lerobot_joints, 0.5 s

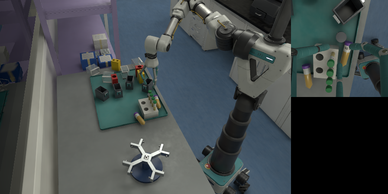R joints 62 117 -91 136 79 -63 -110, 225 -540 145, 0 0 -100, -67 75 0, 53, tips 0 -33 200, 28 16 199, -28 17 199. Torso joints 446. Base. Camera 1022 299 1054, -50 -56 -66, -75 66 1
{"j1.pos": 62.3, "j2.pos": 116.6, "j3.pos": -90.6, "j4.pos": 136.0, "j5.pos": 79.1, "j6.pos": -63.1, "j7.pos": -109.8, "grip.pos": 30, "thumb_x.pos": 0.0, "thumb_y.pos": -33.2, "thumb_z.pos": 199.6, "index_x.pos": 28.3, "index_y.pos": 16.1, "index_z.pos": 199.4, "middle_x.pos": -28.5, "middle_y.pos": 16.7, "middle_z.pos": 199.5, "t1.pos": 446.5, "forward.pos": 0.0, "left.pos": 0.0, "turn_left.pos": 0.0}

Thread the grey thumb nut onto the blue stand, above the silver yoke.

{"j1.pos": 62.9, "j2.pos": 118.6, "j3.pos": -91.7, "j4.pos": 135.1, "j5.pos": 79.9, "j6.pos": -62.4, "j7.pos": -113.4, "grip.pos": 31, "thumb_x.pos": 0.0, "thumb_y.pos": -33.4, "thumb_z.pos": 199.6, "index_x.pos": 28.6, "index_y.pos": 16.3, "index_z.pos": 199.4, "middle_x.pos": -28.8, "middle_y.pos": 16.9, "middle_z.pos": 199.6, "t1.pos": 446.3, "forward.pos": 0.0, "left.pos": 0.0, "turn_left.pos": 0.0}
